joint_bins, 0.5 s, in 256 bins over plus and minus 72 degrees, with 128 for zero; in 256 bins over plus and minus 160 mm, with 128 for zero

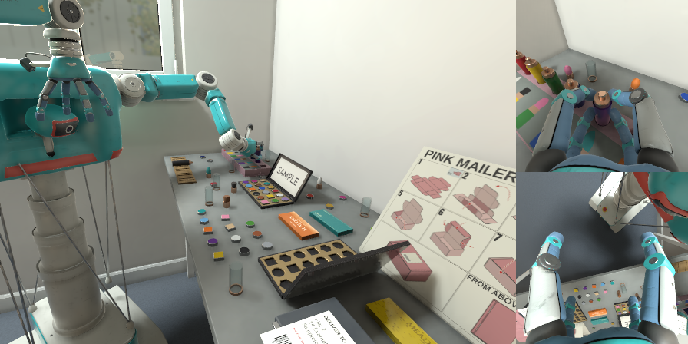R joints 111 25 -63 105 112 -96 16, 288 26 307, 0 0 -100, 0 100 0, 126, tips 0 -73 123, 72 0 123, 0 72 123, -72 0 123. L joints 30 96 -68 107 -151 93 93, 288 731 87, -7 92 -39, 69 33 64, 29, tips 0 20 123, 19 0 122, 0 -22 123, -24 0 123. Torso joints 387. Base. Camera 1032 -212 402, -58 74 -33, 78 63 4

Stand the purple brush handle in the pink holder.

128 128 128 128 128 128 128 255 128 128 128 128 128 128 128 128 128 128 128 128 127 126 128 126 127 128 129 28 128 131 129 132 128 130 130 123 132 123 129 132 128 128 128 128
